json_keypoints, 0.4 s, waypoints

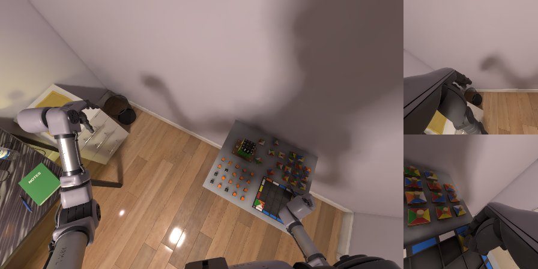R 125 -523 30, 0 -2 -100, 1 -100 2, 4, tips 15 36 124, 21 54 126, 5 55 125, -12 42 56, -28 40 51. L 593 424 338, 0 0 -100, -100 0 0, 96, tips 15 12 123, 26 -105 124, 5 -106 125, -16 -106 122, -40 -102 103. Base. Camera 215 -8 946, 36 -5 -93, -14 -99 0
{"right": {"points": [124.6, -521.0, 149.8, 124.5, -511.3, 29.6, 124.8, -535.1, 30.0], "thumb": [14.7, 35.8, 124.2], "index": [21.0, 54.2, 125.6], "middle": [5.0, 55.0, 125.2], "ring": [-11.7, 42.0, 56.1], "little": [-27.6, 39.7, 51.3]}, "left": {"points": [592.5, 424.3, 457.8, 534.5, 424.4, 337.8, 650.5, 424.4, 337.9], "thumb": [15.0, 12.0, 123.1], "index": [25.9, -105.4, 124.4], "middle": [5.0, -106.2, 125.3], "ring": [-16.1, -106.4, 121.7], "little": [-39.7, -102.0, 103.2]}, "base": [0.0, 0.0, 0.000]}

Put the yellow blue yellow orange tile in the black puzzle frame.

{"right": {"points": [124.5, -521.0, 149.7, 124.3, -507.9, 29.5, 124.7, -538.5, 30.0], "thumb": [14.6, 31.4, 124.3], "index": [21.2, 58.6, 125.8], "middle": [5.0, 59.4, 125.5], "ring": [-11.7, 41.5, 56.0], "little": [-27.4, 39.7, 51.3]}, "left": {"points": [592.6, 424.5, 457.5, 534.6, 424.5, 337.5, 650.6, 424.5, 337.5]}}
